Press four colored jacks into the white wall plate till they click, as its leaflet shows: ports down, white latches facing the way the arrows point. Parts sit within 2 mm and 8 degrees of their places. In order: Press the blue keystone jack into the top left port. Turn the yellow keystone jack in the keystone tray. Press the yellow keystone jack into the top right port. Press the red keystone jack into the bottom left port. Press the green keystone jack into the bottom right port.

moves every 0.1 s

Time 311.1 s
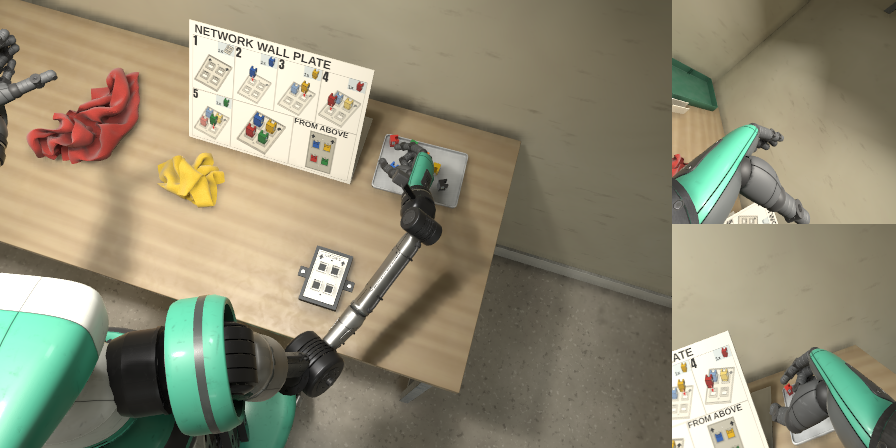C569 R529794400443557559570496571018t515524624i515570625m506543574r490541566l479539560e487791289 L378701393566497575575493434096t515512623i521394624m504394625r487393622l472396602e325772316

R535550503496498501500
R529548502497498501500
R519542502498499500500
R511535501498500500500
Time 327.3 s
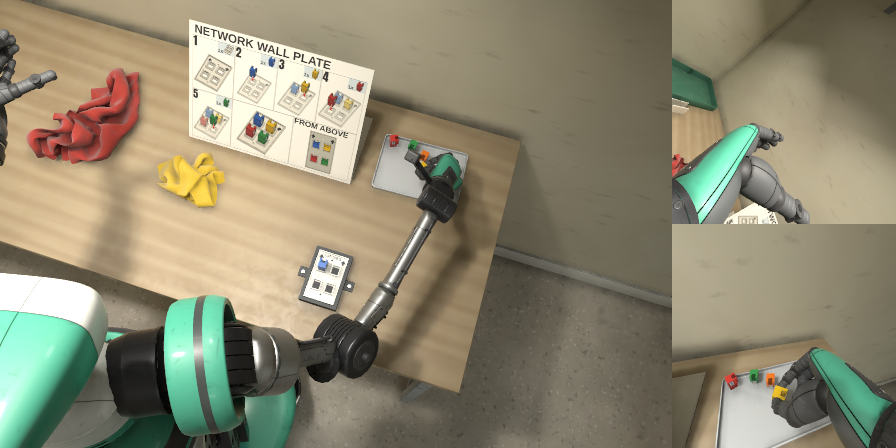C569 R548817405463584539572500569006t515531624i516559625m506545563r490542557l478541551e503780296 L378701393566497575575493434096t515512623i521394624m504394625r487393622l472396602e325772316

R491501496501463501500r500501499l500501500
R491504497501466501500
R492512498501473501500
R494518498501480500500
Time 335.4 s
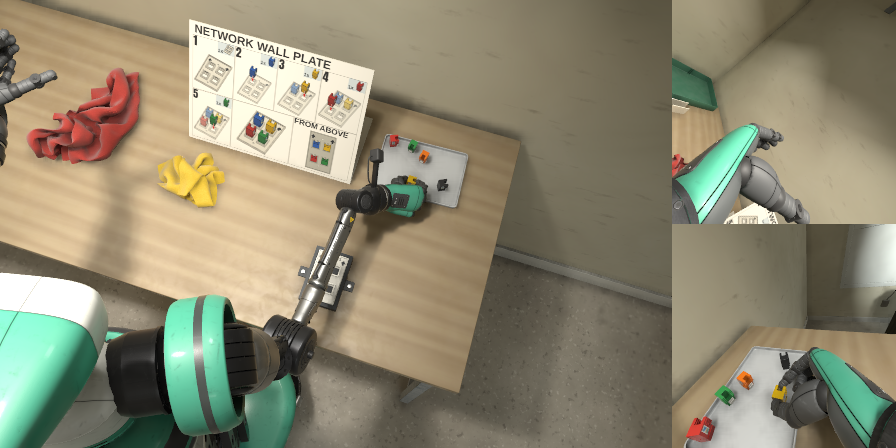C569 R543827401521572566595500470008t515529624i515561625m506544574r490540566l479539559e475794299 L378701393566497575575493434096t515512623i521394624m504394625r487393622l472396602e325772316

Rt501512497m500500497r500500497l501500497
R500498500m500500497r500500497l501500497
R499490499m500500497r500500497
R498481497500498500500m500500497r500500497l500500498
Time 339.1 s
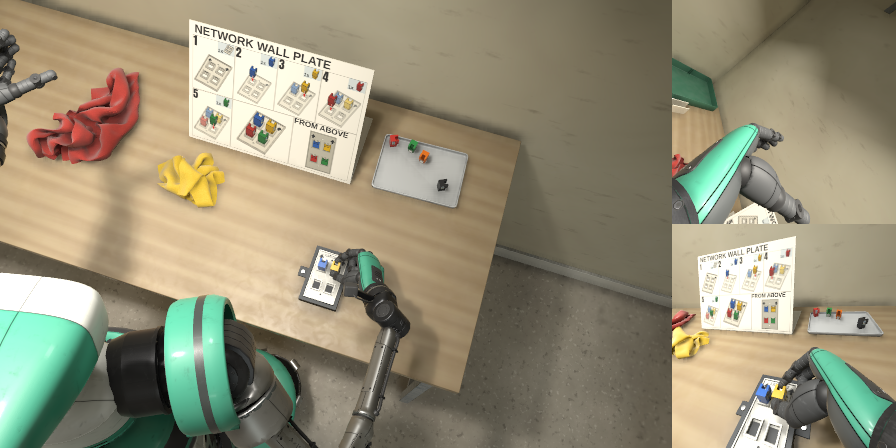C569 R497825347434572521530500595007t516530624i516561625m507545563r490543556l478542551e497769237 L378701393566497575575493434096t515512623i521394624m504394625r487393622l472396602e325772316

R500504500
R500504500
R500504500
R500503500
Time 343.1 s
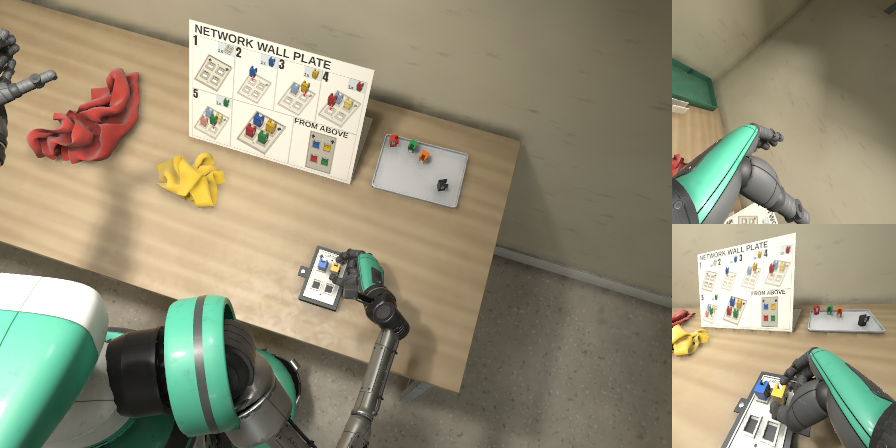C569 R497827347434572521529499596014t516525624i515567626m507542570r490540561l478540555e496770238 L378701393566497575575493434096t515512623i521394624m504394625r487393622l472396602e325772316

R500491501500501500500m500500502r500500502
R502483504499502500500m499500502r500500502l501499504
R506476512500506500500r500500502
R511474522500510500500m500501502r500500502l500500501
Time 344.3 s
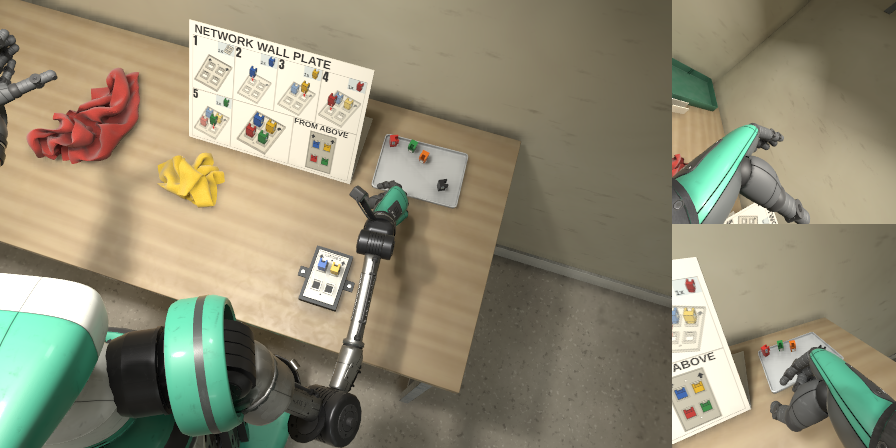C569 R520816392465575556585501552014t515526624i516568626m507543574r490540566l479539560e494787270 L378701393566497575575493434096t515512623i521394624m504394625r487393622l472396602e326772316

R524503557497527499500
R521503553497525499500
R517503544497521499500
R513504535498517499500
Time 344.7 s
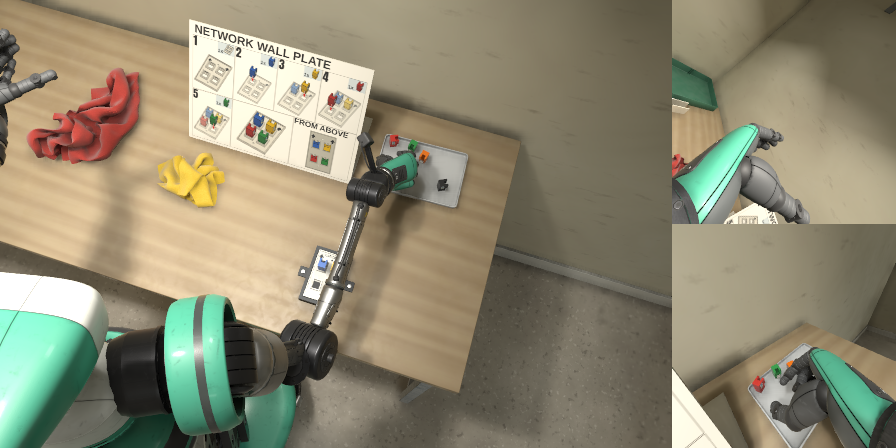C569 R531816414487577562598501520014t515526624i516568626m507543574r490540566l479539560e485791299 L378701393566497575575493434096t515512623i521394624m504394625r487393622l472396602e326772316

R508506522498511499500
R504507512499506499500
R501506505499503500500
hold
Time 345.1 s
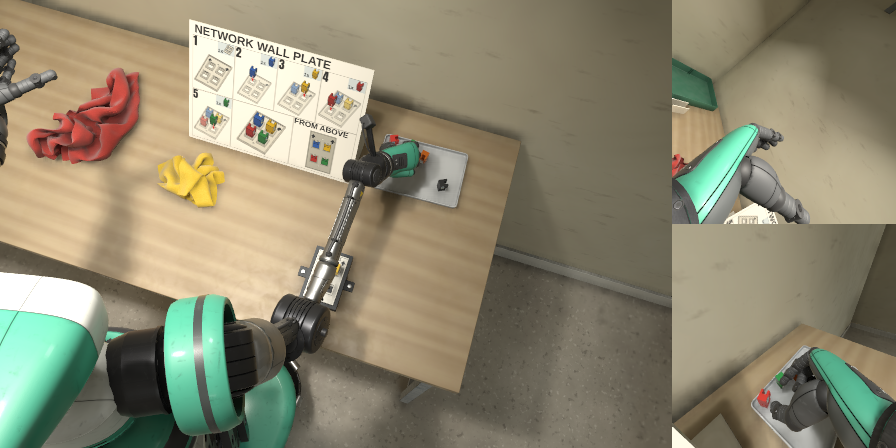C569 R534818420494578562600500509014t515526624i516568626m507543574r490540566l479539560e482788308 L378701393566497575575493434096t515512623i521394624m504394625r487393622l472396602e325772316

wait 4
R500500500
hold
hold
hold
R500501505
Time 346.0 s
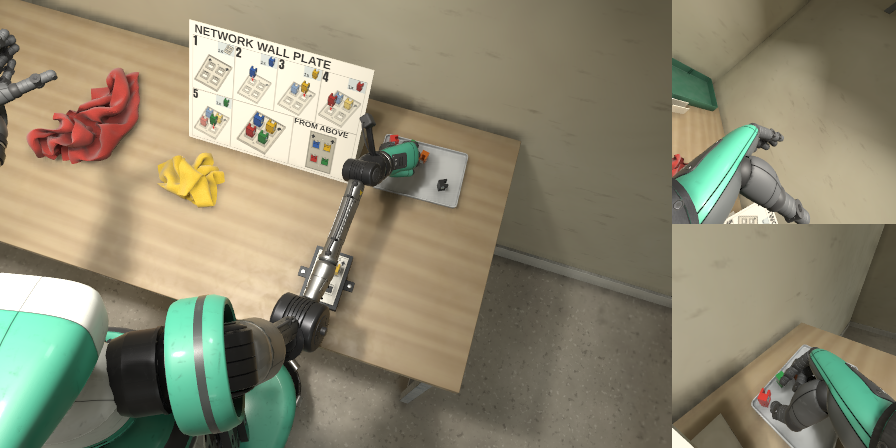C569 R534819421494578562600501508014t515526624i516568626m507543574r490540566l479539560e482788308 L378701393566497575575493434096t515512623i521394624m504394625r487393622l472396602e325772316

R500503510
R500507517501499499500
R500512520
R500515516
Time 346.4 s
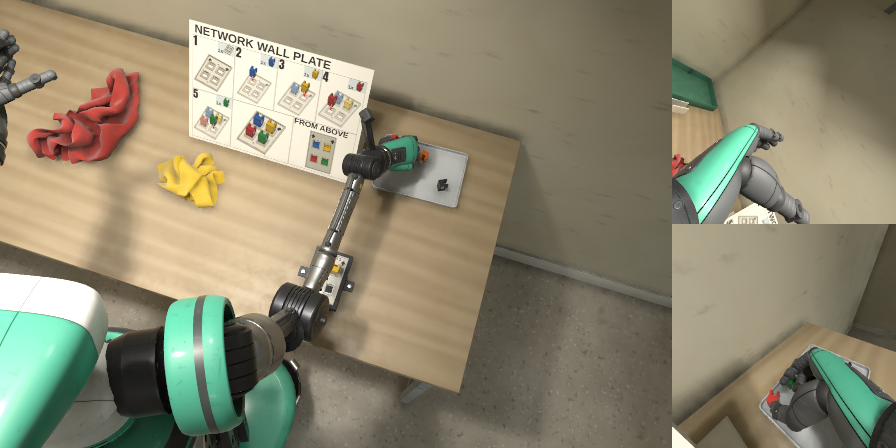C569 R534822427494578563600500509014t515526624i516568626m507543574r490540566l479539560e481786314 L378701393566497575575493434096t515512623i521394624m504394625r487393622l472396602e325772316

R500516509
R500514503
R500509501
hold
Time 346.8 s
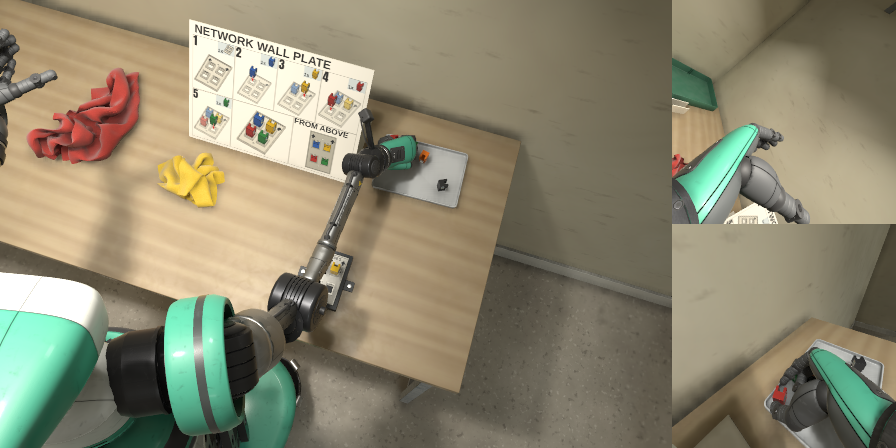C569 R534827429494578563600500509014t515526624i516568626m507543574r490540566l479539560e481784317 L378701393566497575575493434096t515512623i521394624m504394625r487393622l472396602e325772316

hold
hold
Rt500504500i500495500
hold
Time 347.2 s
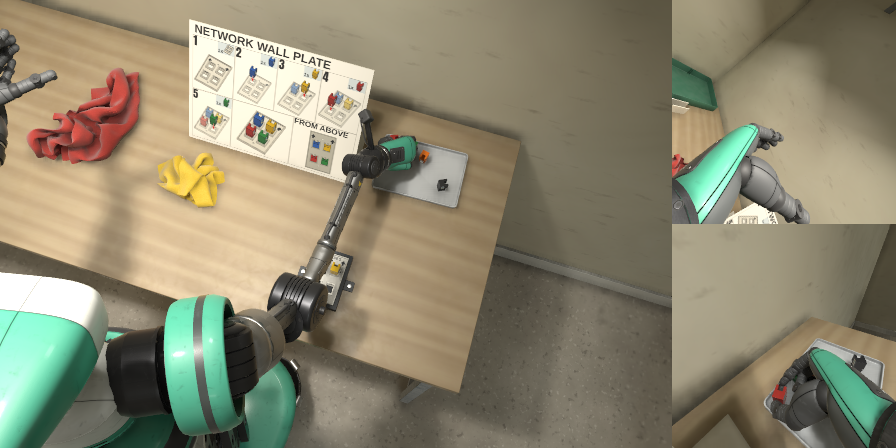C569 R534827429494578563600500509011t515528624i516565626m507543574r490540566l479539560e481784317 L378701393566497575575493434096t515512623i521394624m504394625r487393622l472396602e325772316

Rt500504500i500494500
Rt500503500i500494500
Rt500501500i500497499
Rt500505499i501494498m500500499r500500499l500500499
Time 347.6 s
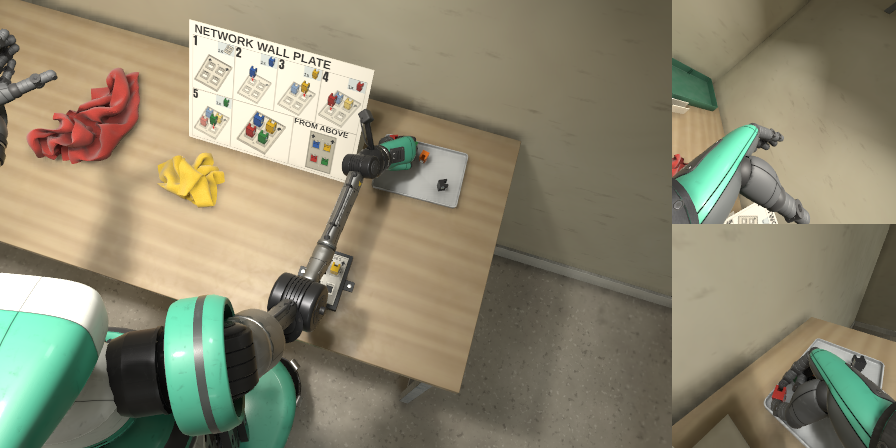C569 R534827429494578563600500509008t515529625i515562626m507543574r490540566l479539560e481784317 L378701393566497575575493434096t515512623i521394624m504394625r487393622l472396602e325772316

Rt501510497i502491496m500500497r500500497l500500497
Rt501512497i502490497l501500497
R500495499t501512497i501490497m500500497r500500497
R499486498500499500500i501489497m500500497r500500497l501501498e505501494
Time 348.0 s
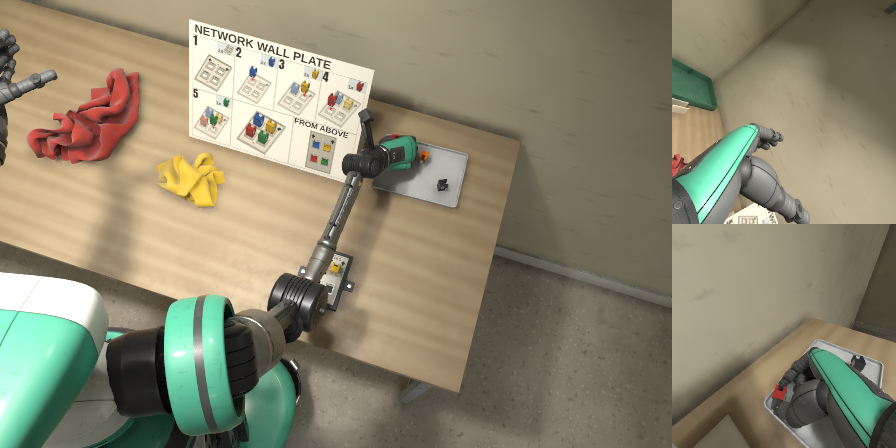C569 R534826429494578563600500509007t515531624i516561625m507543571r490540562l479539557e481784317 L378701393566497575575493434096t515512623i521394624m504394625r487393622l472396602e325772316

R497478492500496500500m500500497r500500497l500500498
R492473481500493500500m500500497r500500497l500500498
R485477466500488500500m500500497r500500497l500500498
R478483453501482500500
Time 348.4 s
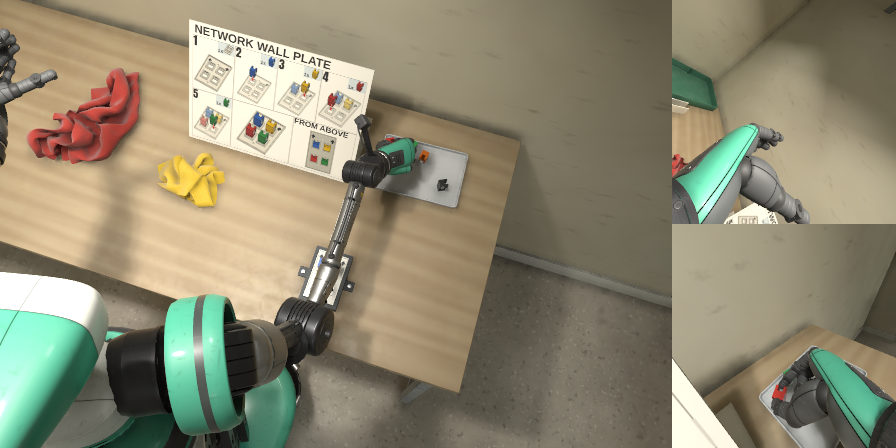C569 R529817419487578561598499522007t515530624i515561625m507544567r491540559l479540554e484788306 L378701393566497575575493434096t515512623i521394624m504394625r487393622l472396602e325772316

R474489445501479500500m500500497r500501498l500501498
R472492441500477500500
R471493441500477500500e521492426
R471494441500477501500m500501498r499501499l500501499
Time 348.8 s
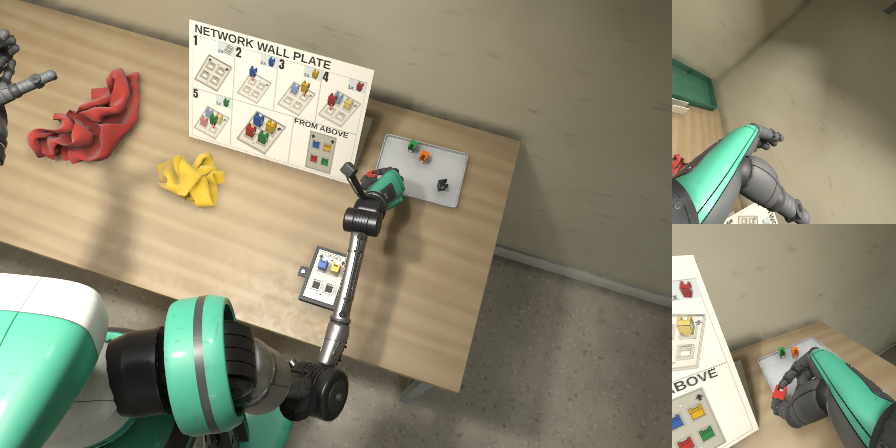C569 R517814395470578555586499550007t515530624i515561625m507544565r491541557l479541552e490790278 L378701393566497575575493434096t515512623i521394624m504394625r487393622l472396602e325772316

R471494441501477501500
R471493441501477501500
R471493441500477500500r500502499
R471494442500477500500
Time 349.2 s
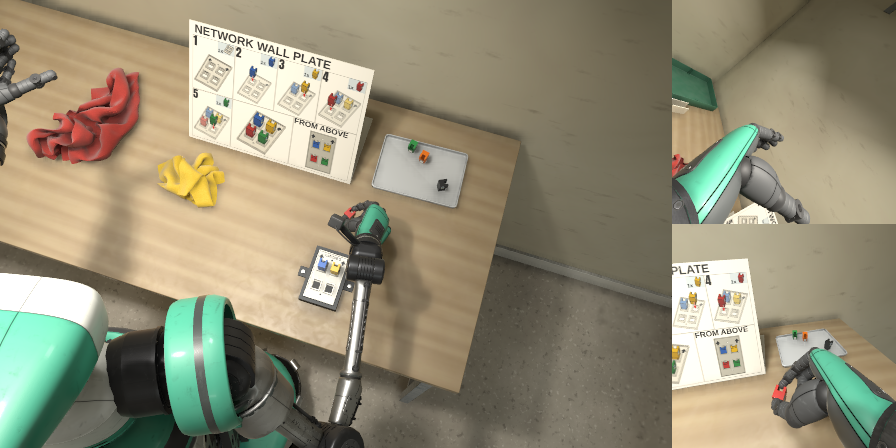C569 R504812371454578542566499575007t515530624i515561625m507545563r490542556l478542551e496779251 L378701393566497575575493434096t515512623i521394624m504394625r487393622l472396602e325772316

R471495443500477501500e509454449
R471495443500477501500e490468456
R473499446500479501500e469489465
R475506452500481501500e464499473
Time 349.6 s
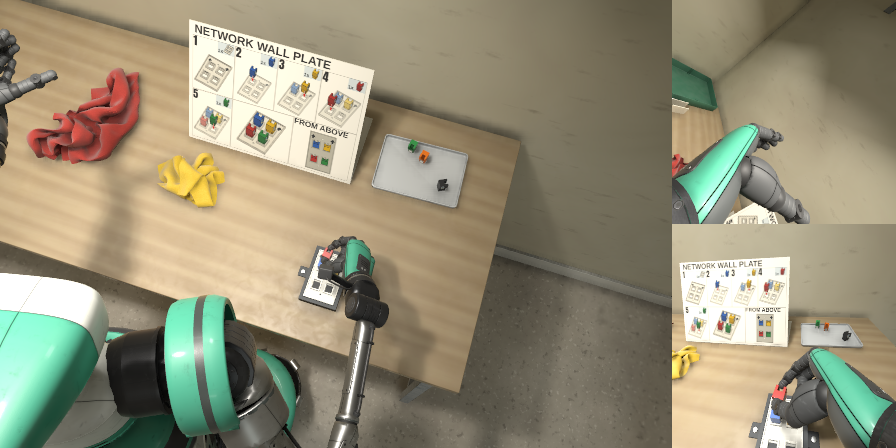C569 R492811348443578526541499591007t515530624i515561625m507545563r490543556l478542551e492767232 L378701393566497575575493434096t515512623i521394624m504394625r487393622l472396602e325772316

R480515463500485500500
R487524476500490500500
R494525488500495501500e500496497
R498520495
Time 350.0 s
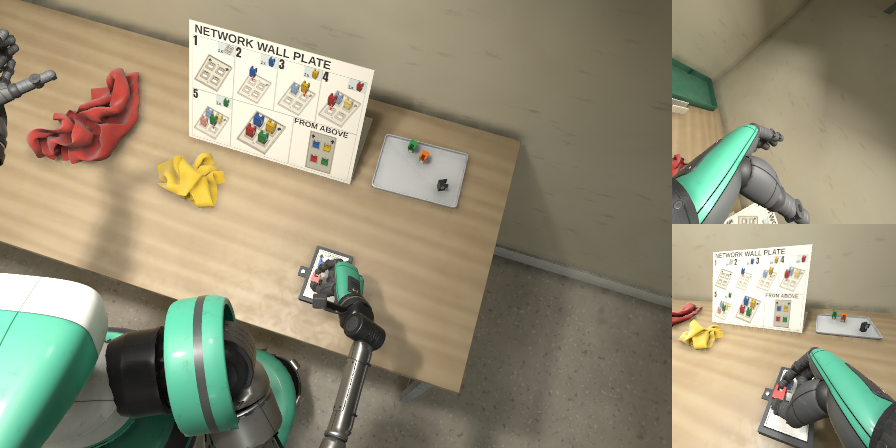C569 R487820339440578519530499596007t515530624i515561625m507545563r490543556l478542551e486766227 L378701393566497575575493434096t515512623i521394624m504394625r487393622l472396602e325772316

R500512498
hold
R500501500
hold
hold
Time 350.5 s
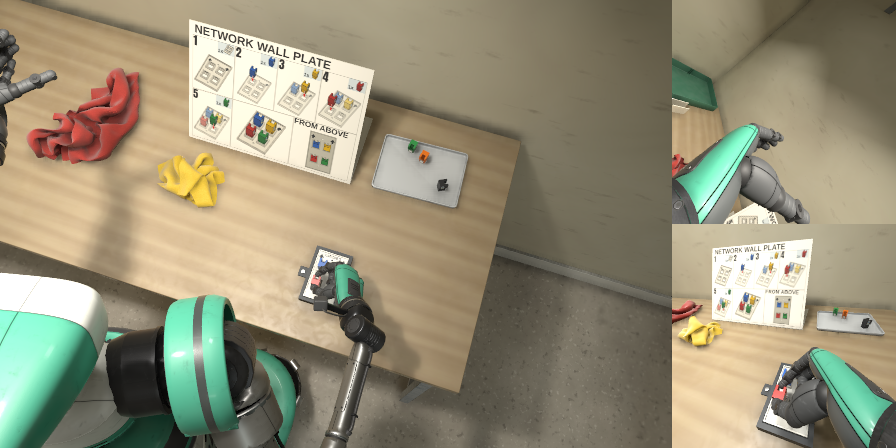C569 R487822339440577519530499596007t515530624i515561625m507545563r490543556l478542551e486766228 L378701393566497575575493434096t515512623i521394624m504394625r487393622l472396602e325772316

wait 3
R500501500
R500503501
R500505502500499500500
R500505501
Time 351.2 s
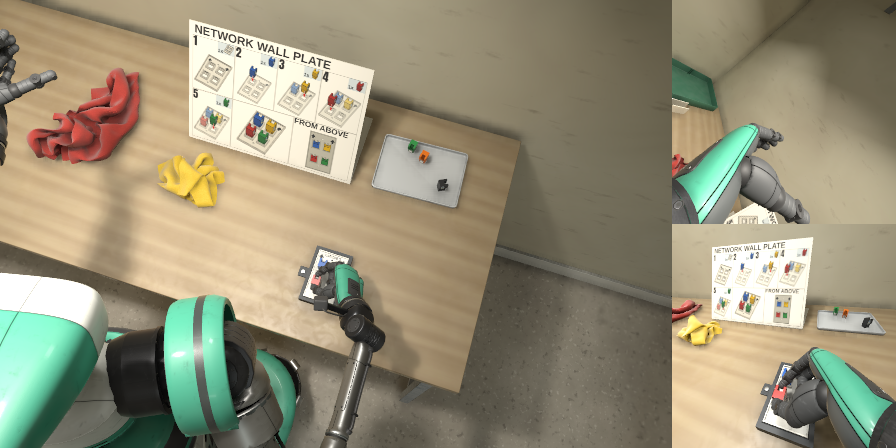C569 R487823339440577519529499596007t515530624i515561625m507545563r490543556l478542551e486767228 L378701393566497575575493434096t515512623i521394624m504394625r487393622l472396602e325772316

R500504500
R500503500
R500503500
R500504500
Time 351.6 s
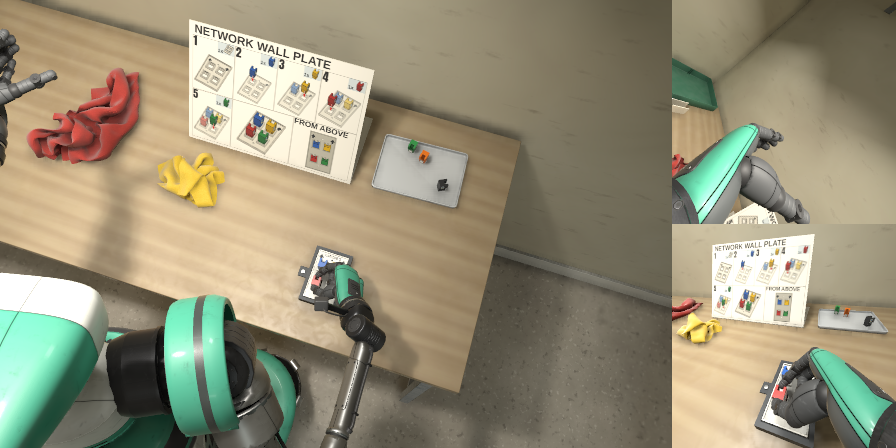C569 R487825339439577519529499596007t515530624i515561625m507545563r490543556l478542551e486768229 L378701393566497575575493434096t515512623i521394624m504394625r487393622l472396602e325772316

R500505500
hold
hold
hold
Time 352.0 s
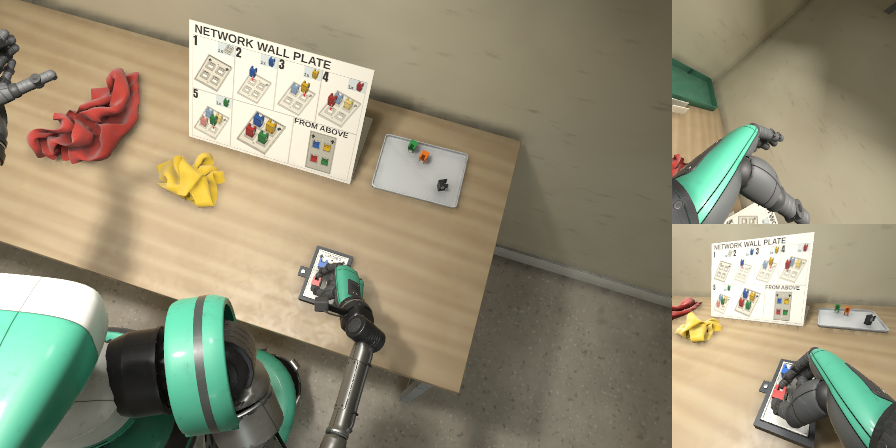C569 R487826339439577519529499596007t516530624i515561625m507545563r490543556l478542551e486768229 L378701393566497575575493434096t515512623i521394624m504394625r487393622l472396602e325772316

Rt501522492i504479492m500500501r500500501
Rt503534484i507467483l500500501
R500502500t504538481i507464480
R500504500t504538481i507463479m500500499r500500499l500500499
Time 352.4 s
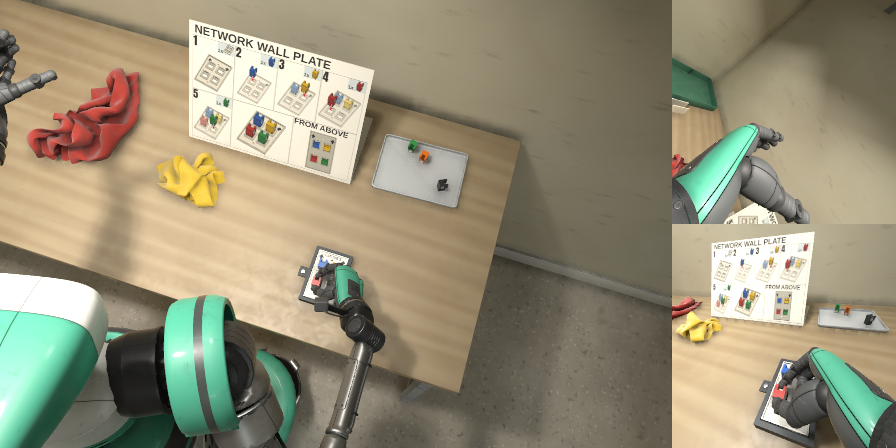C569 R487826339439577519529499596005t515532624i516561625m507545564r490543557l478542552e486768229 L378701393566497575575493434096t515512623i521394624m504394625r487393622l472396602e325772316

R500506499
R500509499
R500511500
R500512499
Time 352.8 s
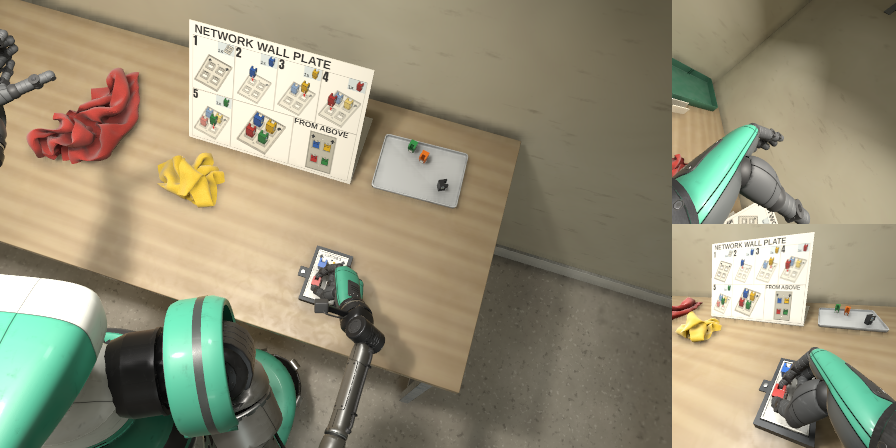C569 R487826339439577519529499596005t517532624i516561625m507545563r490543556l478542551e486769230 L378701393566497575575493434096t515512623i521394624m504394625r487393622l472396602e325772316

R500499500
hold
hold
hold
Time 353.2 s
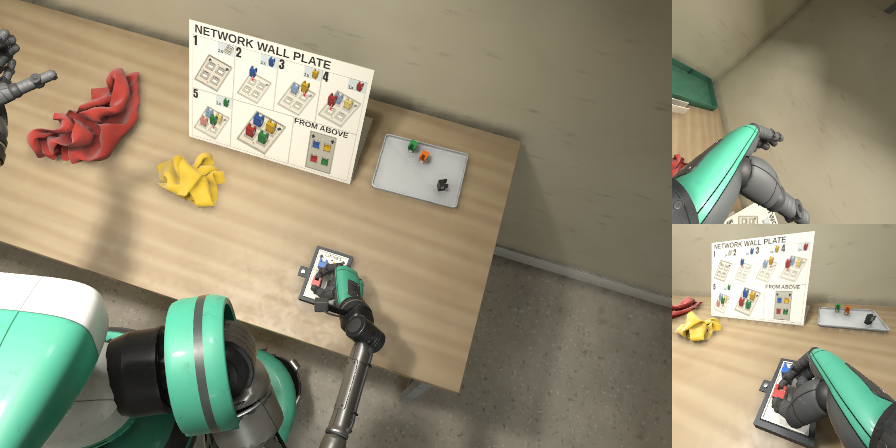C569 R487826339439577519529499596005t516532624i516560625m507545563r490543556l478542551e486768229 L378701393566497575575493434096t515512623i521394624m504394625r487393622l472396602e325772316

hold
hold
Rt502520493i503479492
Rt501500500i500499500
R500501500t500499500i500501500
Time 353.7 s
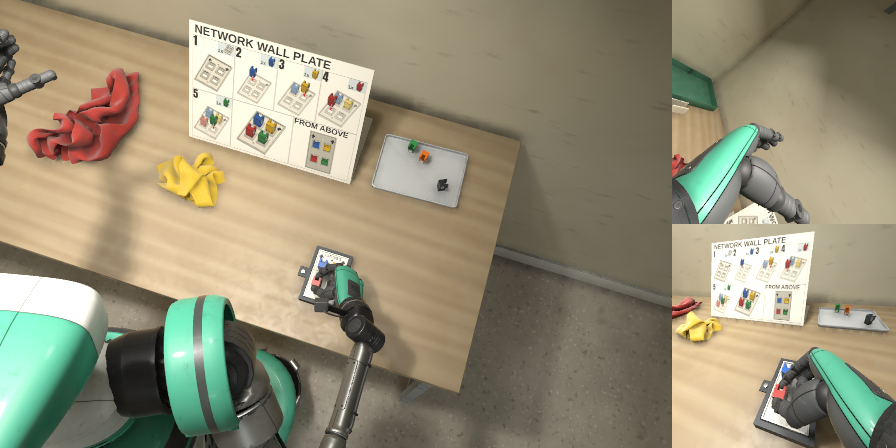C569 R487826339439577519529499596007t516531624i515561626m507545563r490543556l478542551e486768229 L378701393566497575575493434096t515512623i521394624m504394625r487393622l472396602e326772316

Rt500499500i500501500
Rt500499500i500502500
Rt500498500i500502500
Rt500495500i500505500m500500503r500500503l500499503
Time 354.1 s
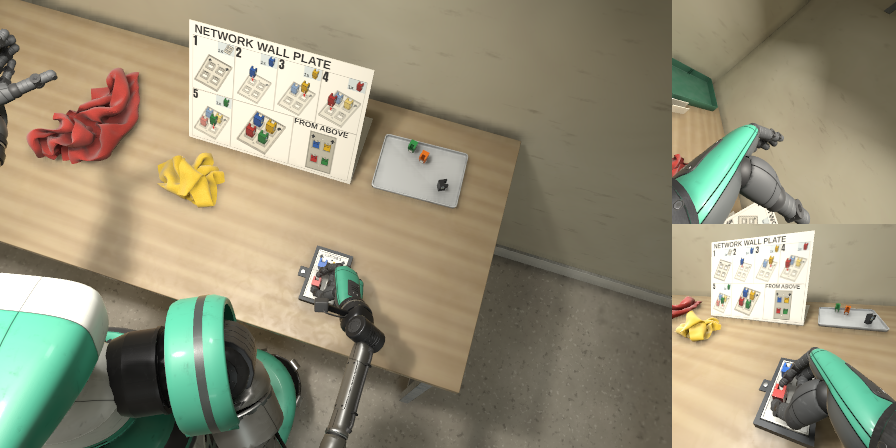C569 R487826339439577519529499596011t516528624i515565626m507545563r490543556l478541551e486768229 L378701393566497575575493434096t515512623i521394624m504394625r487393622l472396602e326772316

Rt500496500i500503500m500499504r500499504
Rt500498500m499498508r500498507l501498506
Rt499500500i499502500m499500505
R500494501i499502500m500500503r500500503l500500503
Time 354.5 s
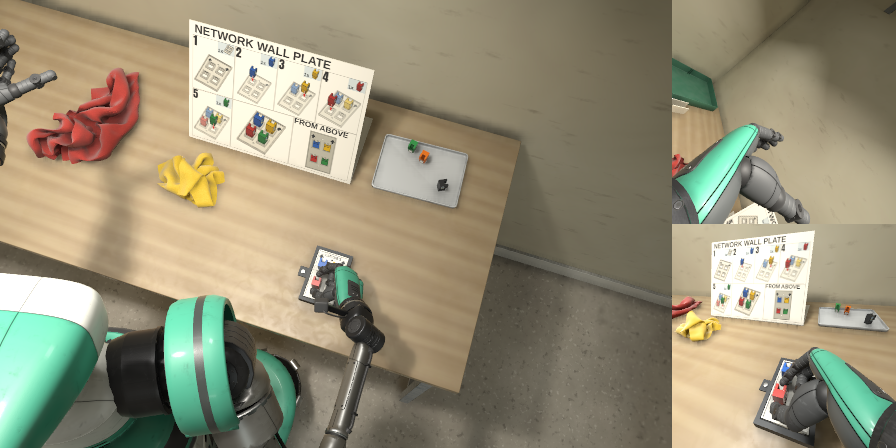C569 R487826339439577519529499596014t515525624i515566625m506543570r490541563l479539557e486768229 L378701393566497575575493434096t515512623i521394624m504394625r487393622l472396602e326772316

R501485502500500499500i499503500m500500502r500500502l500500502
R506476509500501498500i500501500m500500502r500500502e502501502
R513472520499501496500m500500502e507509512
R522475534498502494500m500500502r500499501l501500501e520514525
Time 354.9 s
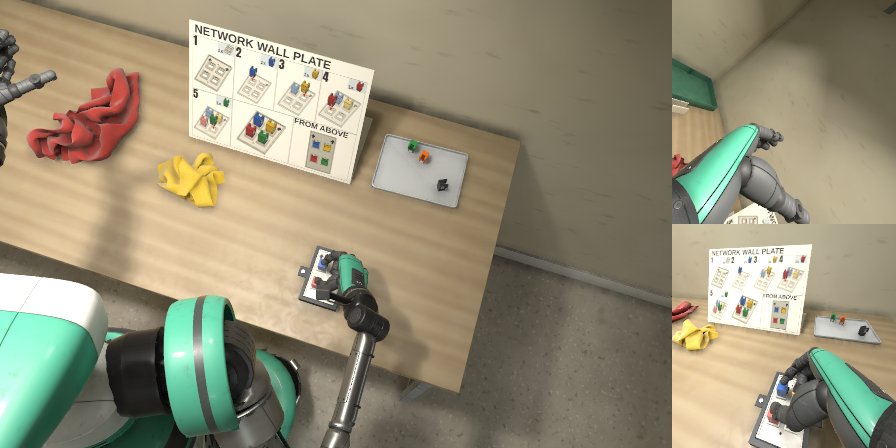C569 R491817344443580519530499595015t515525624i515568626m506543572r490541565l478539559e487769231 L378701393566497575575493434096t515512623i521394624m504394625r487393622l472396602e326772316

R531483548497503492500i500499500e534514539
R537491556496504490500m500501502r500500501
R539494559496505489500
R539496559496505489500
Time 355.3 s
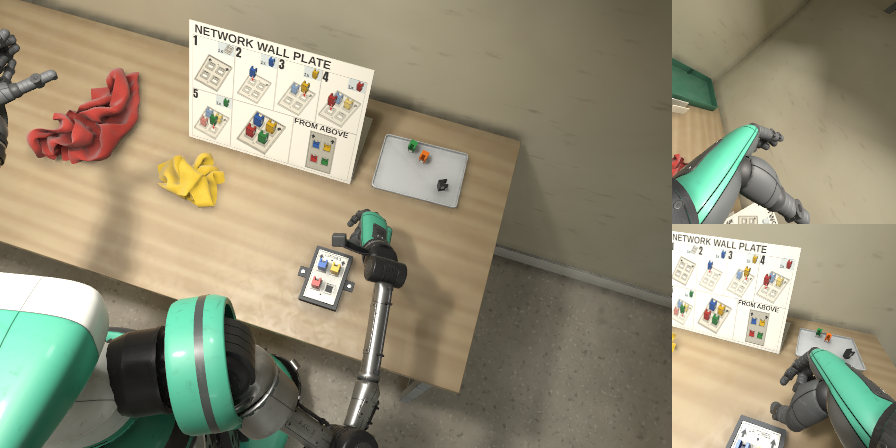C569 R506814367455588517535500594015t515525624i515568626m507544574r490540566l479539559e502774249 L378701393566497575575493434096t515512623i521394624m504394625r487393622l472396602e326772316

R540496560496505488500
R539497560495504488500
R539497559495504488500
R539498559495505489500
